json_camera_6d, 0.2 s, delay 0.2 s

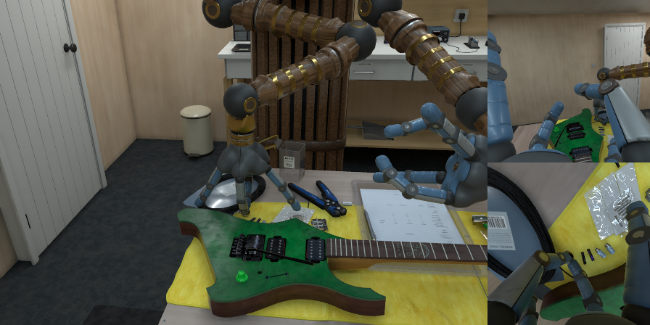R 5 111 1120, 4 90 44, -17 44 -88, 1, tips 0 -10 178, 130 0 170, 0 10 178, -125 0 173. L 251 -25 740, -94 -30 16, 34 -89 32, 36, tips 0 28 179, 145 0 159, 0 -28 179, -145 0 159. Camera 1532, -4 -89 -45
{"right": {"position": [0.005, 0.111, 1.120], "rotation": [0.984, 0.040, -0.172, -0.171, 0.444, -0.879], "gripper": 0.001, "thumb": [0.000, -0.010, 0.178], "index": [0.130, 0.000, 0.170], "middle": [0.000, 0.010, 0.178], "ring": [-0.125, 0.000, 0.173]}, "left": {"position": [0.251, -0.025, 0.740], "rotation": [-0.047, -0.352, -0.935, 0.339, -0.886, 0.317], "gripper": 0.036, "thumb": [0.000, 0.028, 0.179], "index": [0.145, 0.000, 0.159], "middle": [0.000, -0.028, 0.179], "ring": [-0.145, 0.000, 0.159]}}

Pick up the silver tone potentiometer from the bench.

{"right": {"position": [0.006, 0.092, 1.109], "rotation": [0.984, 0.039, -0.171, -0.171, 0.444, -0.879], "gripper": 0.000, "thumb": [0.000, -0.003, 0.174], "index": [0.127, 0.000, 0.172], "middle": [0.000, -0.001, 0.172], "ring": [-0.130, 0.000, 0.170]}, "left": {"position": [0.251, -0.025, 0.740], "rotation": [-0.047, -0.352, -0.935, 0.339, -0.886, 0.317], "gripper": 0.036, "thumb": [0.000, 0.028, 0.179], "index": [0.146, 0.000, 0.158], "middle": [0.000, -0.028, 0.179], "ring": [-0.146, 0.000, 0.158]}}
